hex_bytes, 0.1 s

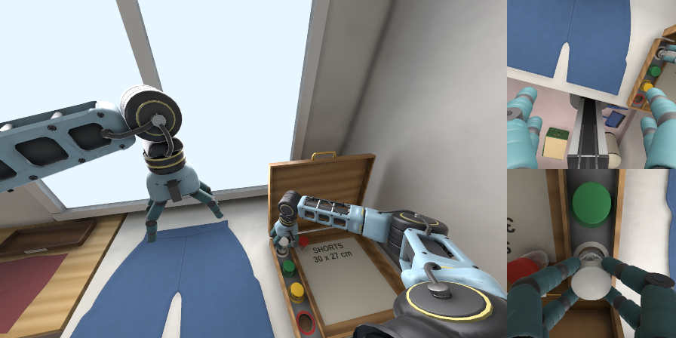R 122 635 401, 0 100 0, -98 0 -19, 20, tips 19 -18 130, 19 18 130, -19 20 130, -19 -20 130. L -143 289 239, 0 100 0, 90 0 43, 112, tips 19 66 131, 19 -66 131, -19 -66 131, -19 66 131. Base. Head -26 34. Camera 729, 0 56 83, 100 0 0

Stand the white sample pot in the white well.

800800800800800800F3C800800800800800800800800800800800800800800800800800800000800800800800800800800800800800800800800800800800800
